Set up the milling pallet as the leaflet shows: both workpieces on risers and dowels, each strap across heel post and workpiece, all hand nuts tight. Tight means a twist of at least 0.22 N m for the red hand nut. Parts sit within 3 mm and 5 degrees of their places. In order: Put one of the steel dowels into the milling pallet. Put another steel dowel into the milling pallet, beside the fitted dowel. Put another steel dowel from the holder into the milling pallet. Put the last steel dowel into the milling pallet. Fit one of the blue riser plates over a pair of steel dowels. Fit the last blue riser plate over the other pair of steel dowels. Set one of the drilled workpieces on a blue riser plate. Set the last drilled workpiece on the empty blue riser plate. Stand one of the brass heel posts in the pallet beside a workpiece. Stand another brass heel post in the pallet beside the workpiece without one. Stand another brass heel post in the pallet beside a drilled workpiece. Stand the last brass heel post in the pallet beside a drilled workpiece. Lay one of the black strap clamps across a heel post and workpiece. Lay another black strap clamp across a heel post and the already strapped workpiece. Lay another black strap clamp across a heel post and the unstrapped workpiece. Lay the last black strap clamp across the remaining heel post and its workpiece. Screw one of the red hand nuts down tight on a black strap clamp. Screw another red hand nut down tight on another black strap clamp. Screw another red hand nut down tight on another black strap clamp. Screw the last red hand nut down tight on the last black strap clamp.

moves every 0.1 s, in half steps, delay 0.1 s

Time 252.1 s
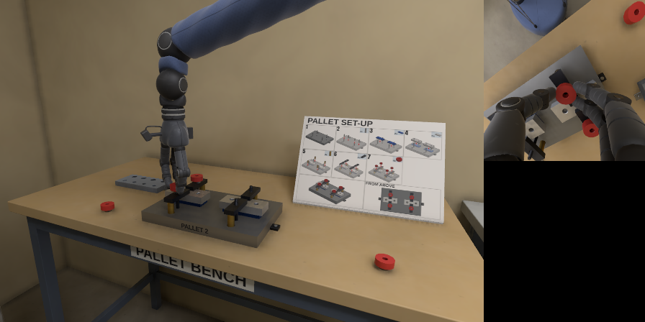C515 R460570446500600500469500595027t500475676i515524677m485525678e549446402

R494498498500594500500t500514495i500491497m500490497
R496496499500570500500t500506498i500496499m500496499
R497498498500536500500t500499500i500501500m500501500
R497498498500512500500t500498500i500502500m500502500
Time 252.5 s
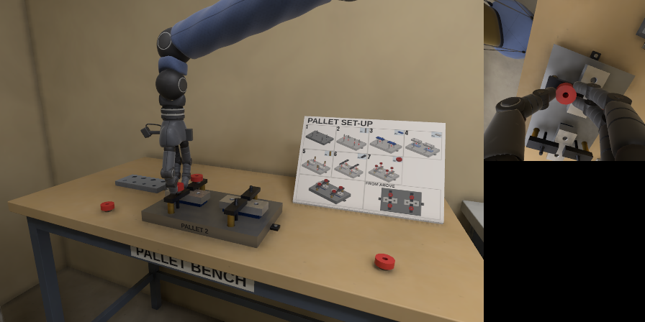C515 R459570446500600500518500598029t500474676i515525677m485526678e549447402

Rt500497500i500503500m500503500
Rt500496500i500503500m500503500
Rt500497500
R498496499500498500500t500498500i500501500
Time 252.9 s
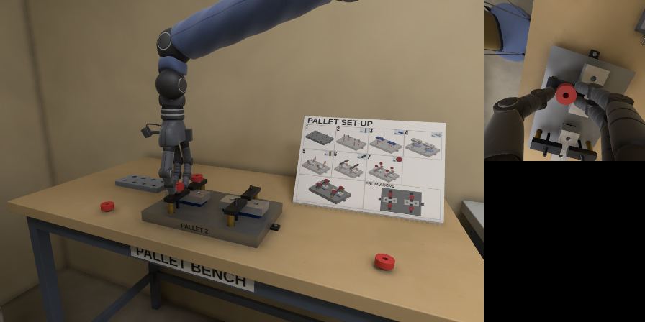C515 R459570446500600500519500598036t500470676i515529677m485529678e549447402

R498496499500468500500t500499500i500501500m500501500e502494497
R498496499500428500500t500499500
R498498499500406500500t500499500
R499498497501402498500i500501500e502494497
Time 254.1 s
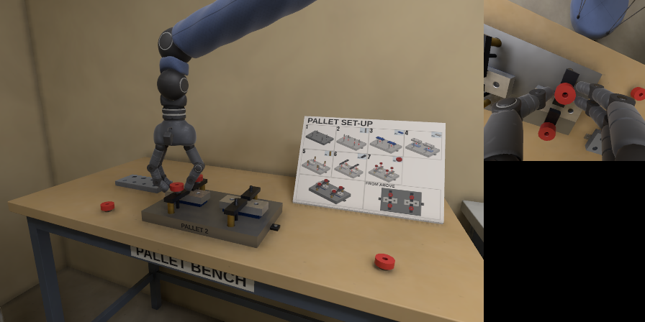C515 R460570447500600500401500484039t500468676i515530678m485530678e548443403

R497498498500402500500
R497496498500400500500
R497498498500400500500e500490500
R497498501500402500500
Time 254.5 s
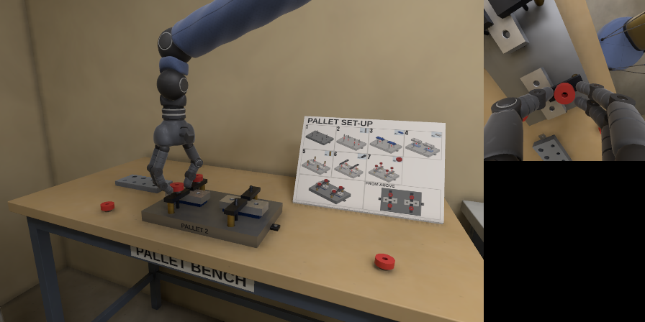C515 R460570447500600500431500428039t500468676i515530678m485530678e548441404

R497496501500402500500
R496496499501400498500
R497498498501400498500
R497498498500402500500e499486502
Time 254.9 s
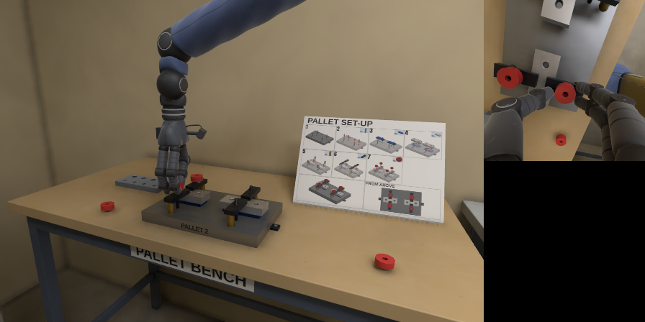C515 R459570447500600500497500400039t500468676i515530678m485530678e547440405

R497498498500402500500
R494496498500400500500
R495498497500400500500e500492500
R497496498500400500500
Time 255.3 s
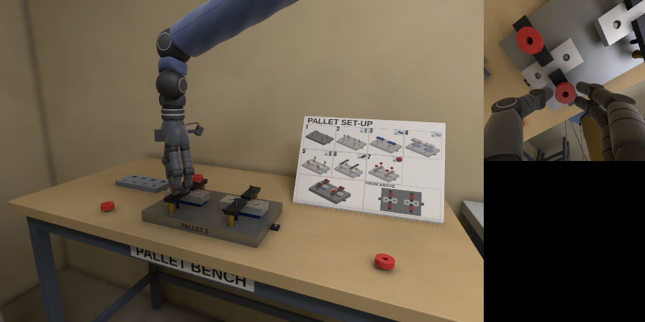C515 R459570447500600500564500423039t500468676i515530678m485530678e546437406

R498496496500402500500e501488498
R496498495500402500500
R498496496500400500500e501488498
R498496496500400500500
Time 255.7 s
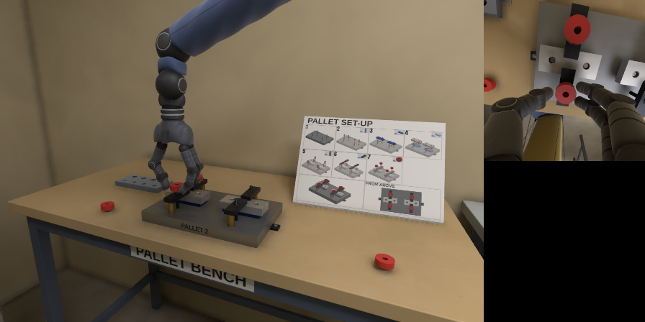C515 R459570447500600499599500485039t500468676i515530678m485530678e545434408

R497496498500400500500t500501500m500498500
R498498496500402500500t500505500i500496500m500495500e501490498
R498498496500402500500
R498498496500416500500t500505500m500495500
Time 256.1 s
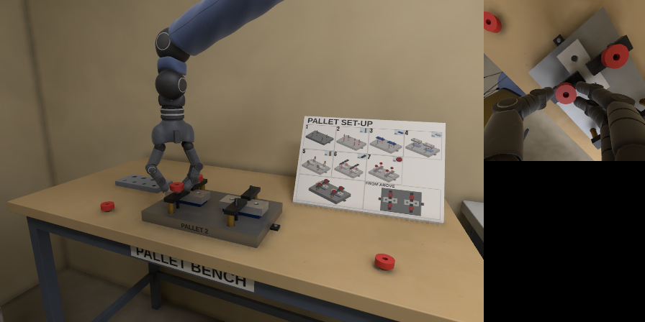C515 R459570447500600500584500555033t500472676i515528678m485527678e544432408

R498498496500452500500t500504500i500496500m500499500
Rt500504499i500497500m500496499
Rt500510496i500493498m500492497
Rt500512495i500491497m500490496
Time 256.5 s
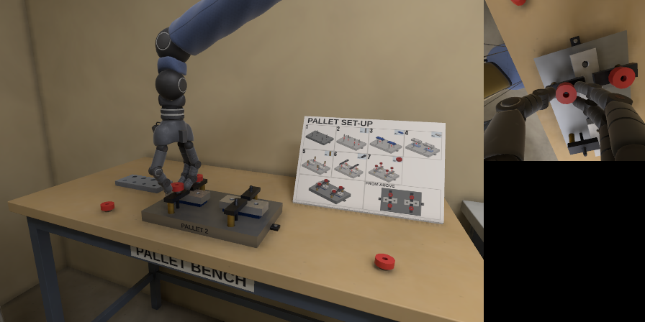C515 R459570446500600500570500571029t500475676i515527678m485526678e544432408

R496496499500516500500t500509496i500492497m500491497
R496496499500552500500t500510497i500491498m500490498e503506495
R497496501500584500500t500511497
R497496501500598500500t500513496i500490497m500488497e506512492
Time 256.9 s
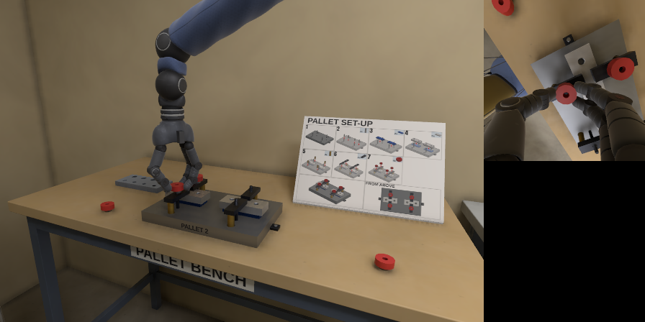C515 R459570447500600499593500536028t500475676i515526678m485525678e545433408

R497496501500600500500t500515495i500489497m500488496
R497496501500598500500i500488497m500487496e509508489
R497496501500598500500
R498496499500600500500t500516494
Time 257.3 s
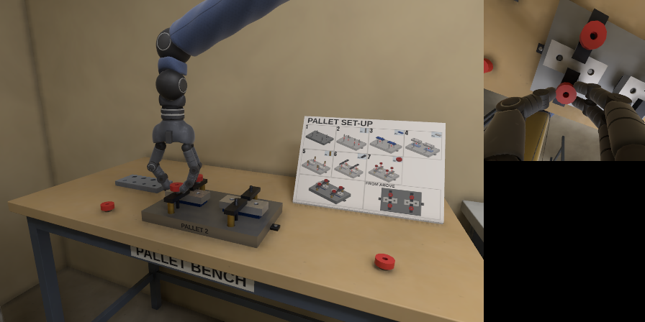C515 R459570447500600499596500474027t500475676i515525678m485524678e545435407

R498496499500600500500e508514488
R498496499501598498500
R498496499501598498500
R498496499500598500500e508512488
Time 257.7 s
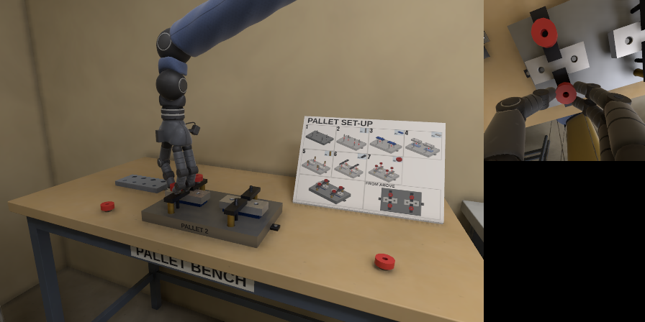C515 R459570448500600500546500411027t500475676i515525678m485524678e546437406

R499496497500598500500
R499496497500598500500e507510490
R499496497500600500500
R499496497500600500500e507510490
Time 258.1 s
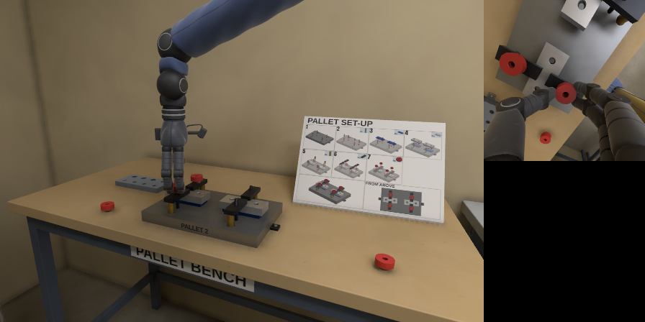C515 R460570448500600500476500403027t500475676i515525678m485524678e547439405

R499496494500598500500
R499496494500598500500e507508490
R499496494500600500500
R498496496500600500500
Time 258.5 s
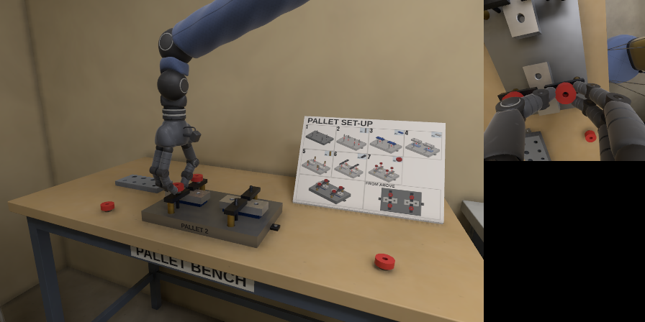C515 R460570447500600500417500444027t500474676i515525678m485524678e548441404

R496496495500598500500
R496496495500598500500
R496496495500598500500
R496496495500598500500e502500497
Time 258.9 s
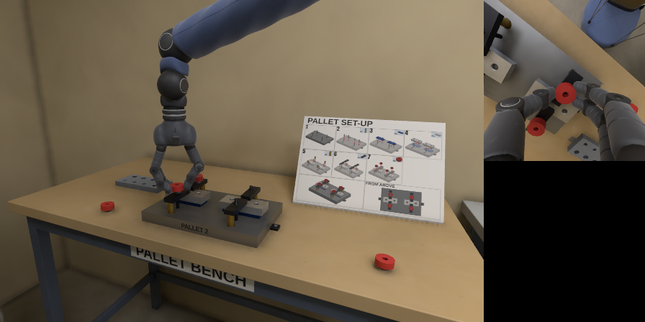C515 R460570447500600501400500503027t500474676i515525678m485524678e549445403

R496496495500598500500
R494496494500598500500e503504495
R493496496500600500500e503510495
R493496496499600502500e501508496
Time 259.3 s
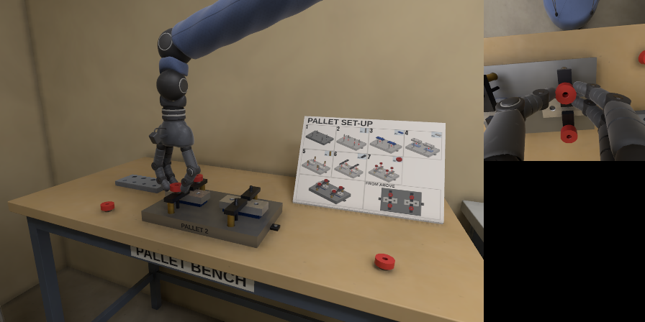C515 R460570447501600500427500569027t500474676i515525678m485524678e548445403

R493496496499598502500t500515494i500490496m500489496e506508492
R493496496500598500500e504510493
R494496498500598500500e504508493
R494496498500590500500t500511497i500492498m500492498
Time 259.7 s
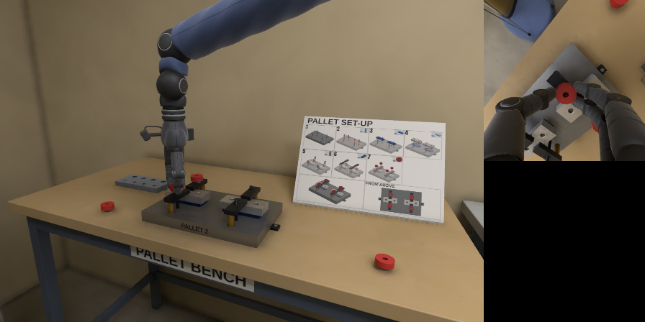C515 R460570446500600500500500600027t500475676i515525677m485524678e549446402

R494496498500560500500t500503499i500498499m500497499
R496496499500528500500t500499500i500501500m500501500
R496496499t500498500i500502500m500502500
Rt500497500i500503500m500503500
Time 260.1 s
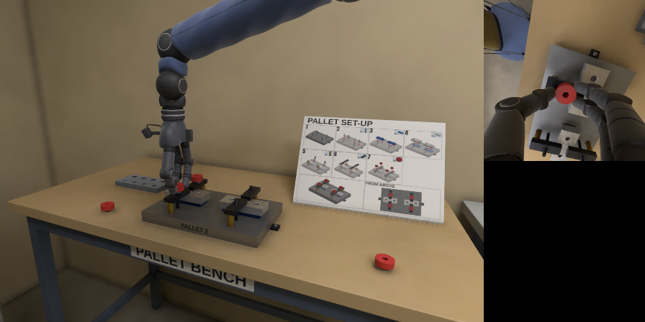C515 R460570446500600500520500598031t500473676i515527678m485526678e549448402

Rt500497500i500504500m500503500
Rt500497500i500502500m500503500
R497498498500490500500i500501500m500503500
R499498497500456500500m500502500
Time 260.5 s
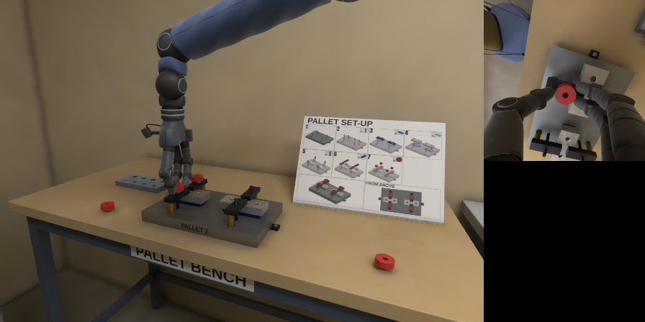C515 R459570446500600500517500599038t500469676i515530678m485530678e548447402

R499498497500420500500t500499500i500501500e503494495
R498496499500404500500
R498496499501404498500e500490500
R499498497501406498500
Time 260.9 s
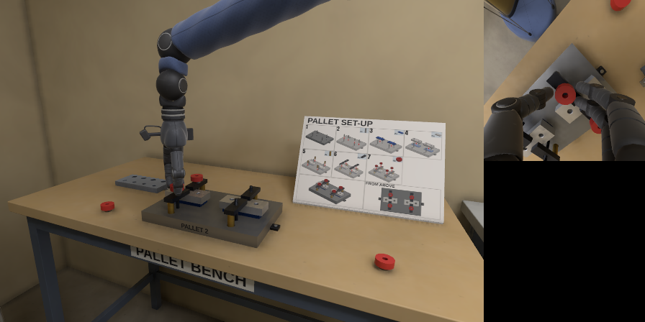C515 R460570446500600500455500589039t500469676i515530678m485531678e548446403

R500496500500404500500e503492495
R500498500500404500500
R497496501500404500500e501490498
R497498498500404500500
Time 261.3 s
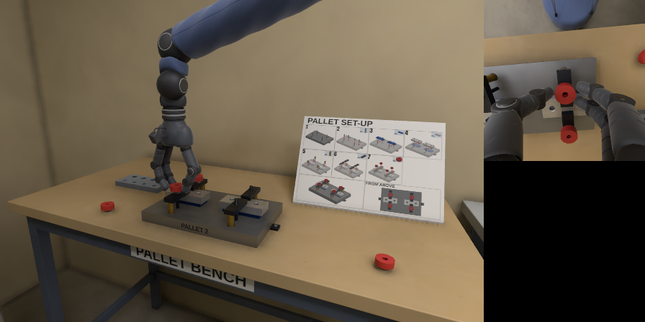C515 R460570447500600500408500539039t500469676i515531678m485531678e548444403

R497496501500404500500
R498498499501404498500e504492498
R498496499501402498500
R497498501500402500500
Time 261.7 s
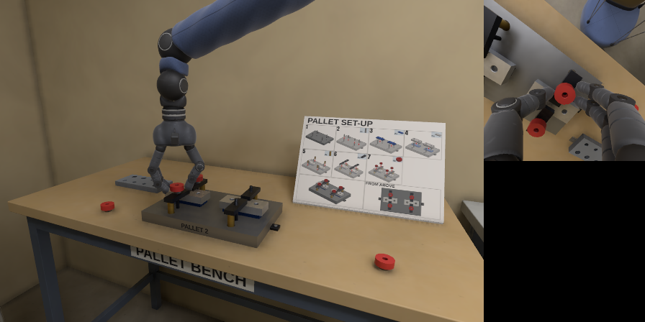C515 R460570447500600500408500461039t500469676i515531678m485531678e548442404

R497496501500402500500
R497498498500400500500e502490501
R497498498500400500500
R496498499500400500500e499490502
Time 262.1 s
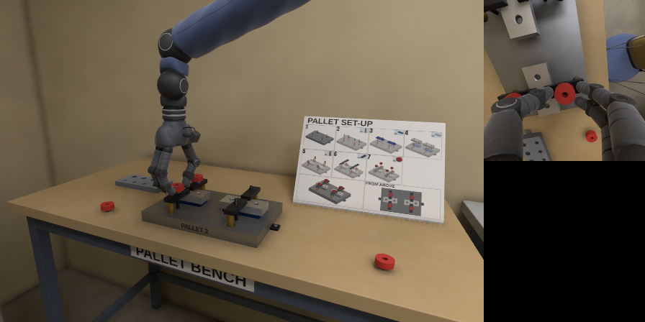C515 R460570447500600500450500414039t500469676i515531678m485531678e547440404

R496496499501402498500
R496496499501402498500
R497498498500400500500e500488500
R497498498500400500500
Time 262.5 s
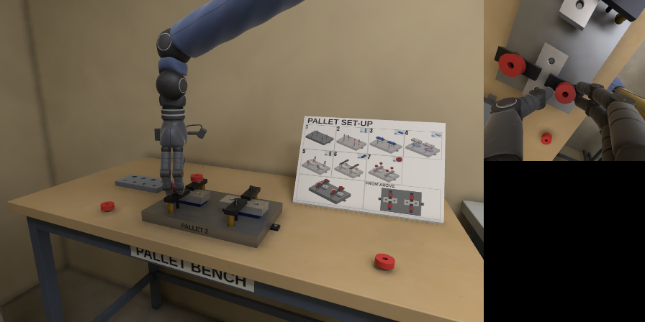C515 R459571447500600500520500402039t500469676i515531678m485531678e546438406

R496496499500402500500
R495496497500402500500e500492500
R498496496500400500500
R498496496500400500500e501488498
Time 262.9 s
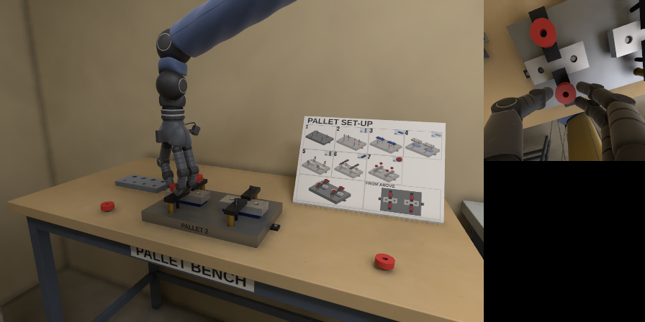C515 R459570447500600500580500440039t500469676i515531678m485531678e546436407

R496498495500400500500
R495498497500400500500
R497498498500402500500e500490500
R499496497500402500500t500504500i500496500m500495500
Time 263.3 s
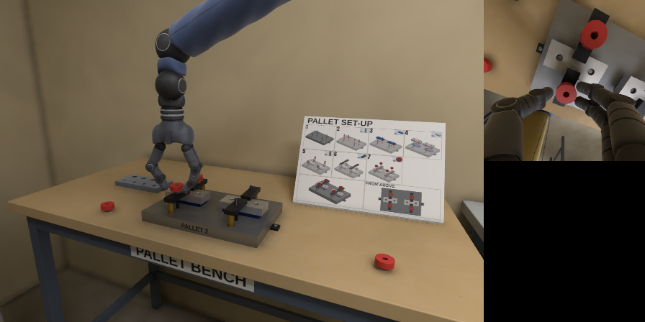C515 R459570447500600499600500509039t500469676i515531678m485531678e545434408

R498496496500400500500
R498498496500400500500t500504500i500496500m500495500e501490498
R498498496500426500500t500504500i500496500m500495500
R497496498500466500500t500501500i500500501m500499500
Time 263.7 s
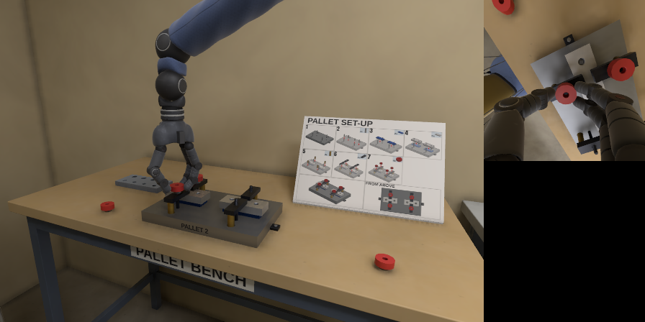C515 R459570447500600500571500571031t500473676i515527678m485526679e544431409

Rt500505498i500496499m500495498
Rt500511496i500491497m500490496
Rt500515494i500487495m500486495
R497496498500526500500t500514495i500488496m500487496
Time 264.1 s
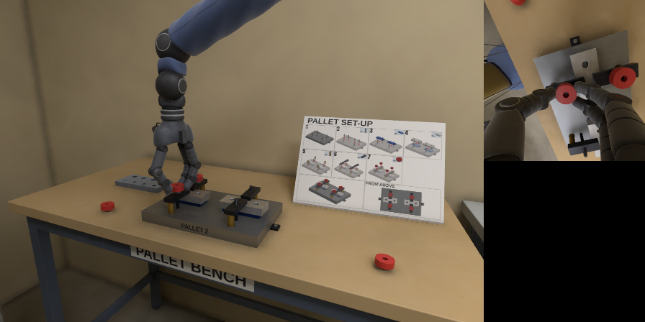C515 R459571447500600499570500571028t500475675i515526677m485525678e544431409

R496496499500564500500t500512496i500490497m500489497
R496496499500590500500t500510497i500491498m500490497e509510489
R497496501500598500500t500512496i500490497m500488496
R497496501500598500500t500514495i500488496m500487496
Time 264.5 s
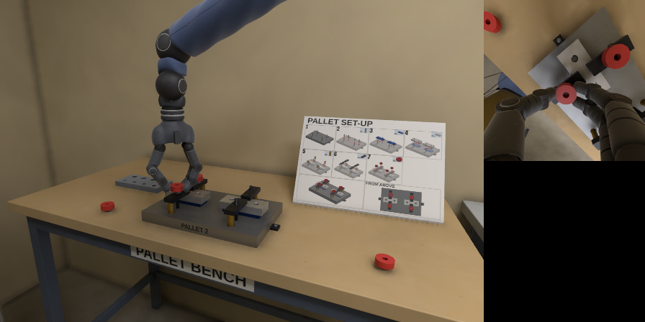C515 R459571447500600499598500522028t500475676i515525678m485525678e545433408

R498496499500598500500e507512490
R498496499500600500500
R498496499501600498500i500489497
R498496499501600498500
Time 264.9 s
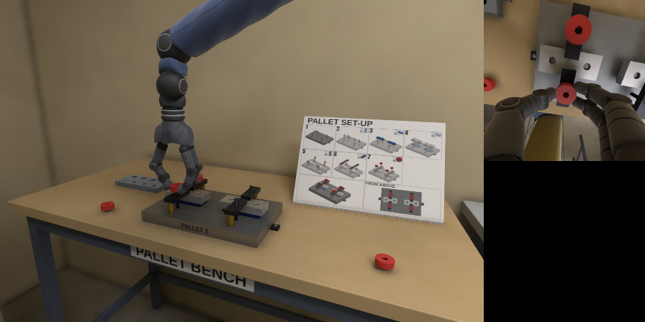C515 R459571447500600500583500444027t500475676i515525677m485524678e546436407

R498496499500598500500e506508492
R498496499500598500500
R499496497500598500500
R499496497500600500500e507510490
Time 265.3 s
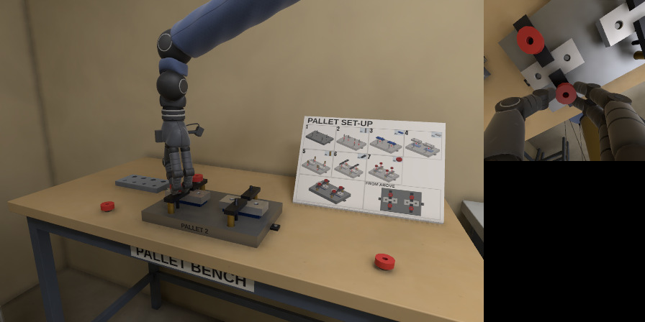C515 R459571448499600500533500406027t500475676i515525677m485524678e547439405

R499496497500598500500
R498496496500598500500
R498496496500600500500e506510492
R498496496500600500500
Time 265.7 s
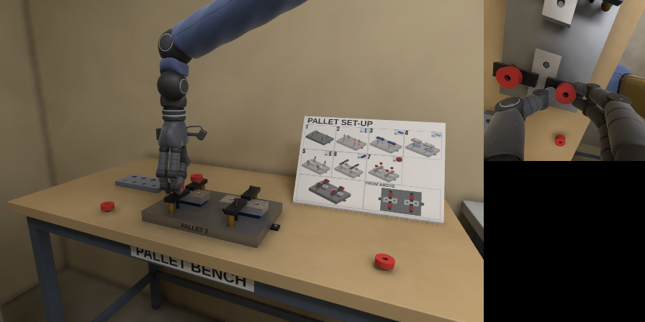C515 R460571448499600500462500407027t500474676i515524677m485524678e547440404

R498496496500598500500
R498496496500598500500e506510492
R498496496500598500500
R498496496500598500500
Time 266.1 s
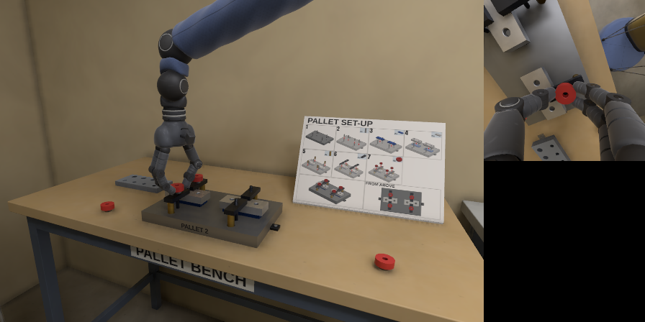C515 R460571447500600501410500456027t500474676i515524677m485524678e548442404

R498496496500600500500e504508493
R496496495499600502500
R496496495499598502500
R496496495500598500500e504508493
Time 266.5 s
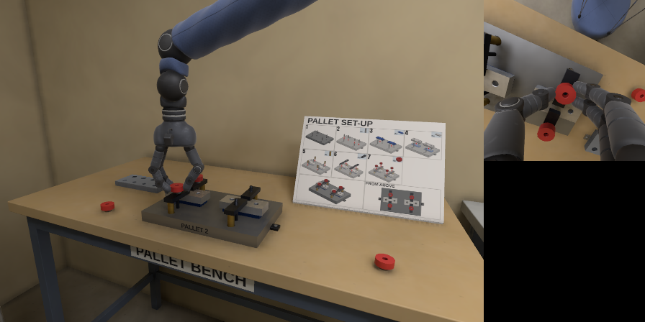C515 R460571447500600500404500526027t500474676i515524677m485524678e548444403

R496496495500598500500
R495496497500598500500
R495496497500600500500e504510493
R495496497500600500500
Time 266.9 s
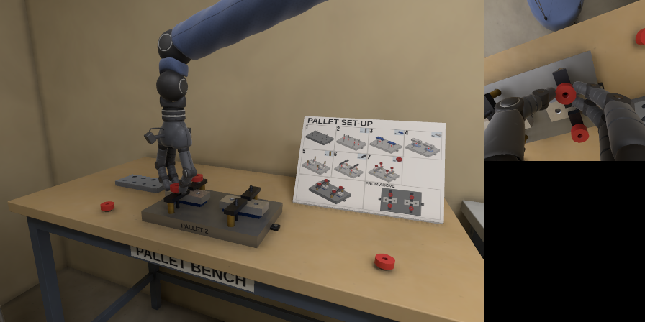C515 R460571447501600500445500584027t500474676i515524677m485524678e548446403

R495496497500598500500
R494496498500598500500e503508495
R494496498500582500500t500508497i500494498m500493498
R495496497500550500500t500501500i500499500m500499500
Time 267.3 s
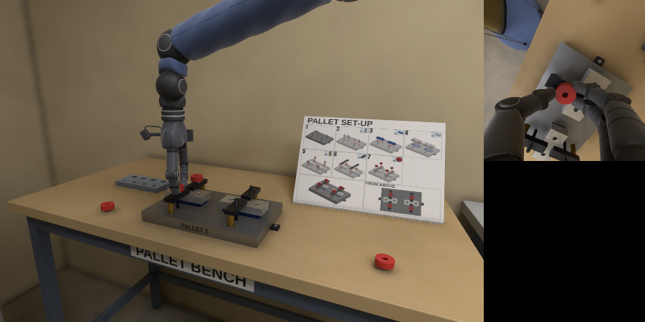C515 R460571446501600500510500599028t500474676i515525677m485524678e548447403

R497496498500520500500t500499500i500501500m500501500
Rt500497500i500502500m500502500
Rt500496500i500503500m500503500
hold
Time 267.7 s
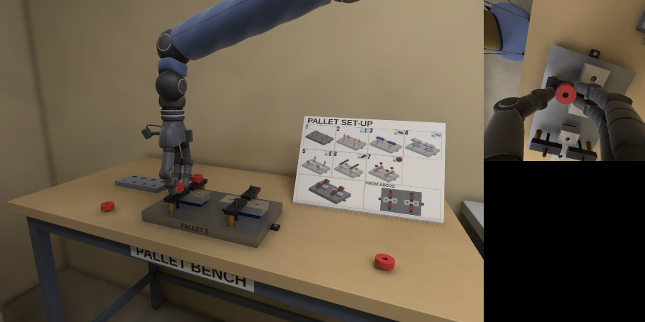C515 R459571446500600499519500598035t500470676i515528678m485528678e548448403

Rt500499500
R497498498500482500500i500501500m500502500
R498498499500444500500t500499500i500501500e502494497
R498496499500414500500i500502500
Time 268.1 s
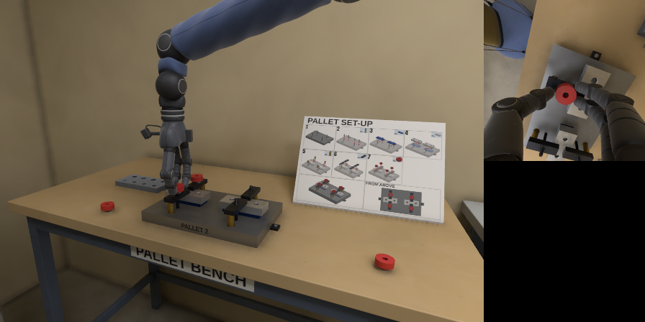C515 R459571446500600499501501600037t500470676i515529678m485529678e548447403

R498496499500404500500m500501500
R499498497500404500500e503492495
R501498498500404500500t500499501
R500496500500404500500
